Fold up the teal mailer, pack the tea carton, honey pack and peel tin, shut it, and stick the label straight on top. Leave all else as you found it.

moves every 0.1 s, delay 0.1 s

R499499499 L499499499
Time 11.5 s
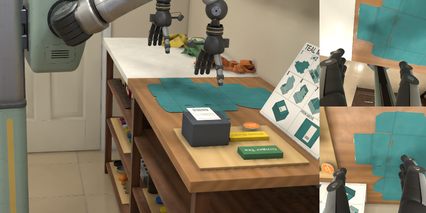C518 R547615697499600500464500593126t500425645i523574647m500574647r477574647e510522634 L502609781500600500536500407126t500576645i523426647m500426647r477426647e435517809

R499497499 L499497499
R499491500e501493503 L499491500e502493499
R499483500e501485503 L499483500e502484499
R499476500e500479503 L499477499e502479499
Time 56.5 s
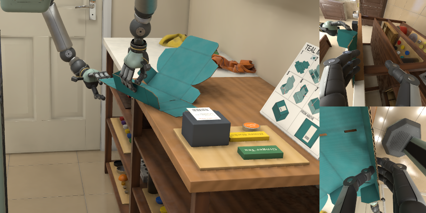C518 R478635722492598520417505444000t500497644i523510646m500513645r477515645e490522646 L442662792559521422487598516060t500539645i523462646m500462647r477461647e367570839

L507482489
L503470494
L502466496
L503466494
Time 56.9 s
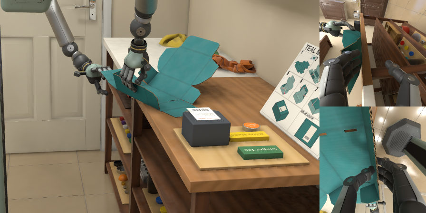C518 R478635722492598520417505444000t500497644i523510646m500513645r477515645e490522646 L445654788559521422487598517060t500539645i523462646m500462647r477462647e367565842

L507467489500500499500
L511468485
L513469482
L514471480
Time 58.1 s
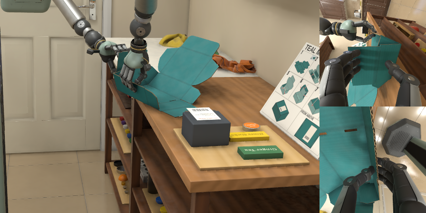C518 R478635722492598520417505444000t500497644i523510646m500513645r477514645e490522646 L463625765558526423485597520060t500539645i523463647m500462647r477462647e370553849

L505498491
L498499500501500501500
L482502520
L466506540502500501500i500499500
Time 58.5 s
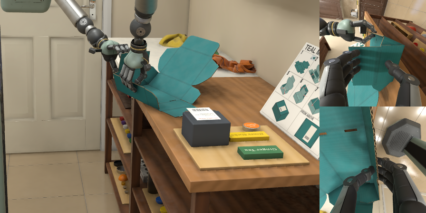C518 R478635722492598520417505444000t500497644i523510646m500513645r477514645e490522646 L463625763557529423482596523060t500539645i523461647m500462647r477462647e372554848

L463512547505500503500
L466516547506500505500
L472514547507500506500i500501500
L477506547510501506500t500498500i500502500m500502500r500502500
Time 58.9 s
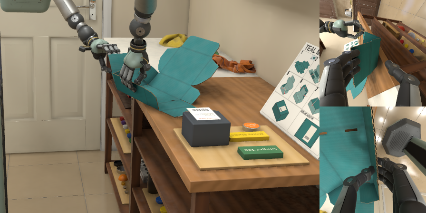C518 R478635722492598520417505444000t500497644i523510646m500513645r477514645e490522646 L449631785556538426477593530060t500539645i523461647m500462647r477462647e364542852

L488482536518505499500t500495500i500505500m500505500r500505500
L500460520525510491500t500491500i500508500m500509500r500509500
L514454503529513489500t500489500i500511500m500511500r500511500
L524458490529515490500t500497500i500502500m500501500r500501500
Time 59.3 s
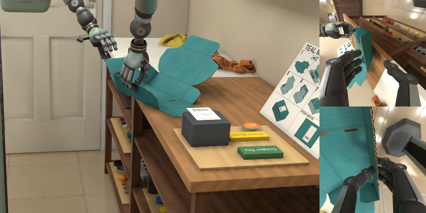C518 R478635722492598520417505444000t500497644i523510646m500513645r477514645e490522646 L447622799552555435487581558049t500534645i523467647m500468647r477468647e360524854

L533469479529517491500t500489498i500506499m500506499r500506499
L537481470528517492500t500498500i500502500m500502500r500502500
L536488464526518493500i500501500m500501500r500501500
L531493460526520494500t500491498i500506499m500505499r500505499e550552498
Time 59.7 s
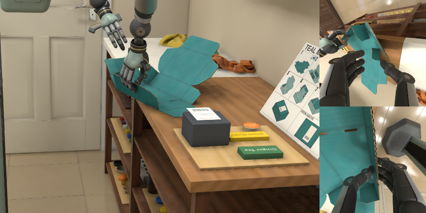C518 R478635722492598520417505444000t500497644i523510646m500513645r477514645e490522646 L461611788547572449517549585037t500527644i523472646m500473646r477473646e363525855

L521501454527521495500t500499500i500501500m500501500r500501500
L512508449526522497500t500497500i500502500m500502500r500501500
L505513447525522499500t500503501r500500501
L502514447525523499500e587530467
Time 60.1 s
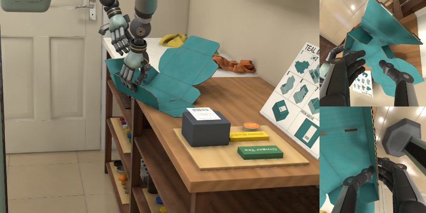C518 R478635722492598520417505444000t500497644i523510646m500513645r477514645e490522646 L469612769540585465549513586032t500524644i523474646m500475646r477475646e387547850

L498515447524524501500e594509460
L493516448522523502500e594492453
L487516450516517502500e579485452
L482515457509508502500e557485459
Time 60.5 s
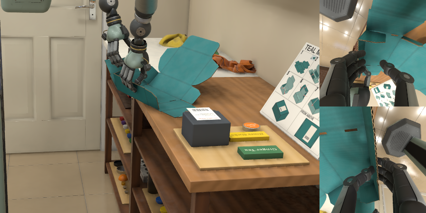C518 R478635722492598520417505444000t500497644i523510646m500513645r477514645e490522646 L467619746532593483576486564034t500526645i523475646m500475646r477475647e425553832

L486509475504503501500e531490474
L493503492e510496492
hold
hold
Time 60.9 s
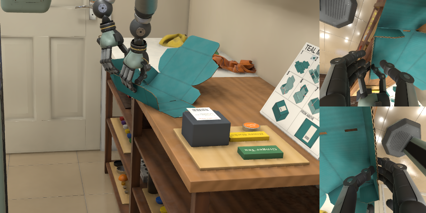C518 R478635722492598520417505444000t500497644i523511646m500513645r477514645e490522646 L462623737531594486579483559034t500526645i523475646m500475646r477475647e440549819

hold
hold
L498500498
hold
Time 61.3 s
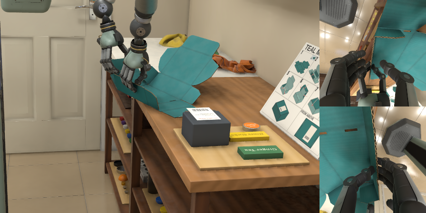C518 R478635722492598520417505444000t500497644i523511646m500513645r477514645e490522646 L462623738530594486579483559034t500526645i523475646m500475646r477475647e440549819

hold
hold
L502508498t500497500i500503500m500503500r500504500e500500501
L505516496499501501500t500496500i500504500m500504500r500505500e500498501
L506519495t500496500i500504500m500504500r500506500e499502500
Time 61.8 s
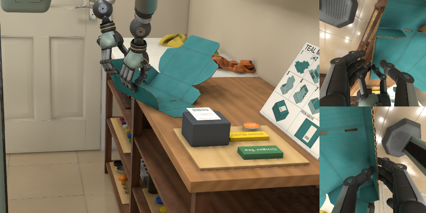C518 R478635722492598520417505444000t500497644i523511646m500513645r477514645e490522646 L463625737530594486579483559033t500526645i523475646m500475646r477475647e440549819

L506518496t500496500i500504500m500504500
L505519495499501500500t500499500i500500501m500500501r500501500
L505517496t500495499i500503500m500502500r500503499
L502510498500501500500t500499500i500501500m500501500r500501500
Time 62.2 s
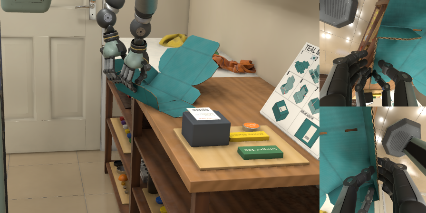C518 R478635722492598520417505444000t500497644i523511646m500513645r477514645e490522646 L465633735529595485580485558025t500522645i523479647m500480646r477481647e439552818

L500503499t500499500r500502500
Rm500488494r500489496 Lt500494498i500504499m500504499r500504499
Lt500498501i500503500m500503500r500502500
Lt500497501i500505500m500505500r500504500
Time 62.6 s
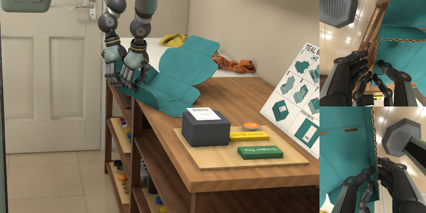C518 R478635722492598520417505444000t500497644i523511646m500513645r477514645e490522646 L466636735529595485580485558021t500520644i523481647m500481646r477483646e439553818

Lt500498501i500504500r500504500
Lt500496500i500505500m500505500r500504500
Lt500495500i500505500m500505500r500505500
Lt500495500i500505500m500505500r500504500
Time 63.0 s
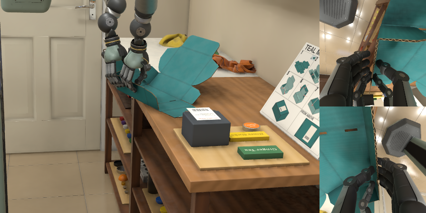C518 R478635722492598520417505444000t500497644i523511646m500513645r477514645e490522646 L466636735529595485580485558013t500516645i523486646m500486646r477487646e439553818

Lt500498500i500505500m500505500r500505500
L499499499t500501500i500505500m500505500r500505500
Li500505500m500505500r500505500
Lt500498499i500501500m500501500r500500499
